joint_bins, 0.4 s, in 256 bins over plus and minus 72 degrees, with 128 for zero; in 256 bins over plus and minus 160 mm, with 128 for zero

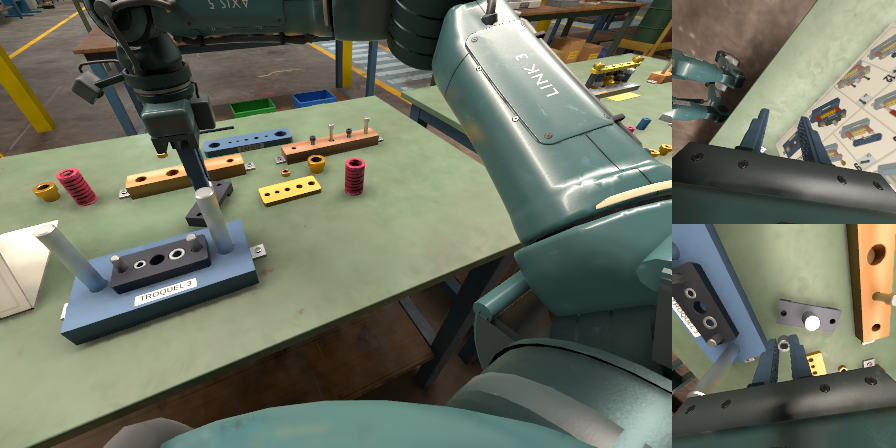R joints 116 16 -107 75 -64 88 -22, 515 -62 91, 0 -1 -100, 97 -24 0, 16. L joints 136 66 -106 99 113 -113 -34, 389 360 189, -1 0 -100, 94 34 0, 40. Torso joints 250. Base. Head -32 43. Camera 100 -44 333, 62 -39 -68, -53 -85 0

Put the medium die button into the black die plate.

133 118 133 144 133 122 162 19 128 128 128 128 128 128 128 92 128 128 128 128 128 128
